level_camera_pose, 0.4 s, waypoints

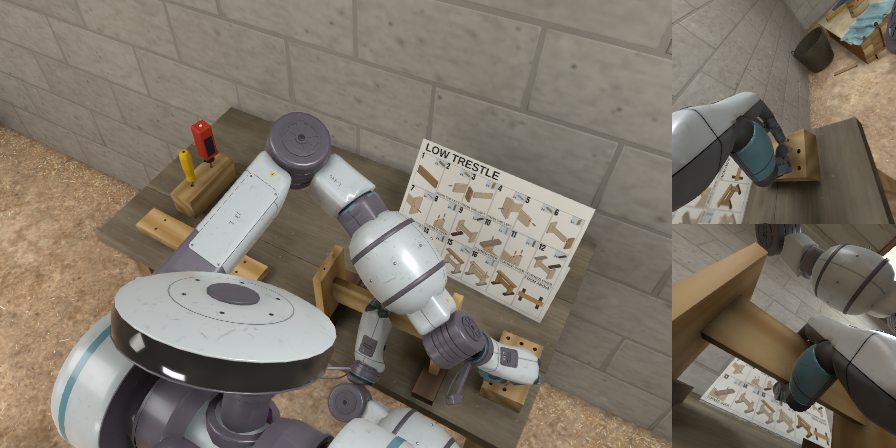R 83 1120 717, 51 18 84, 9 -98 15, 24, tips 21 29 149, 29 81 151, 7 66 151. L 304 1139 523, 12 96 25, -99 9 12, 0, tips 24 -46 132, 27 -71 135, 9 -55 85. Base. Camera 1222, -3 77 64, 100 4 0
R521780429551518584509402515024t500500500i500500500m500500500 L576785381512596525401509512000t500500500i500500500m500500500 B500500500

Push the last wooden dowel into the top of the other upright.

R521780429551518584508402516009t502543485i500484496m500492497 L564755388499596527405508469000t500499499i500501499
